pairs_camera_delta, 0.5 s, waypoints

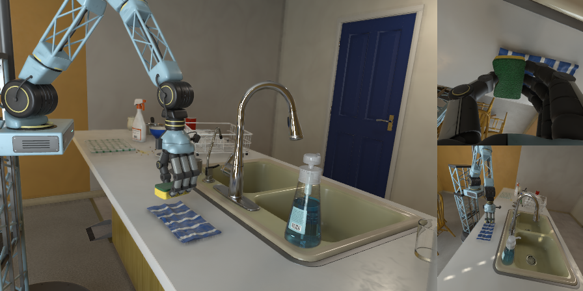R -140 121 989, -5 98 21, 70 19 -69, 46, tips 0 -36 177, 30 34 178, 0 34 178, -30 34 179. Camera 1332, 5 -98 -21

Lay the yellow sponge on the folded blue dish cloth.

position x=+2 y=+44 z=-17 rotation rx=-0.9 ry=+9.2 rz=+1.9 grip=-13 thumb thumb_x=+0 thumb_y=+3 thumb_z=-1 index index_x=+0 index_y=-2 index_z=+0 middle middle_x=+0 middle_y=-2 middle_z=+0 ring ring_x=+0 ring_y=-2 ring_z=-1
